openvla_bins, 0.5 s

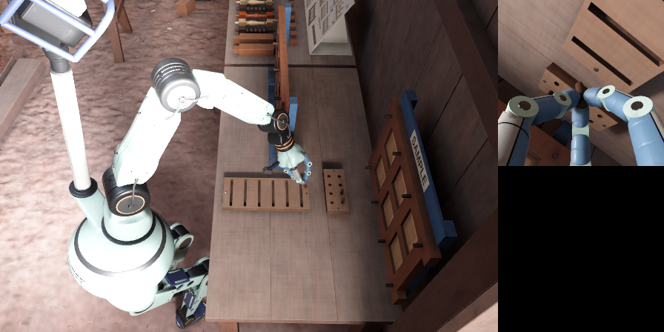R 176 43 1437, 42 70 58, 3 -64 77, 3, tips 0 -10 145, 10 6 146, -7 4 145. Base. Camera 1289, 0 -59 -81

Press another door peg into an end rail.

96 112 145 76 115 77 16 128 128 128 128 128 128 128 128 128 128 128 128
